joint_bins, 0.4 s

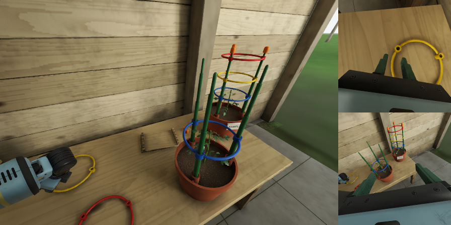R joints 77 92 46 122 -62 106 33, 235 -395 1315, 88 21 -43, 24 -97 2, 110. L joints 56 67 -45 102 38 -100 -53, 417 553 730, -8 57 -82, 99 15 0, 36. Torso joints 364. Base. Head 9 33. Camera 217 13 1286, 83 13 -55, 15 -99 0

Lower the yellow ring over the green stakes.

128 128 128 128 128 128 128 255 126 124 126 121 124 134 128 83 128 128 128 128 128 128
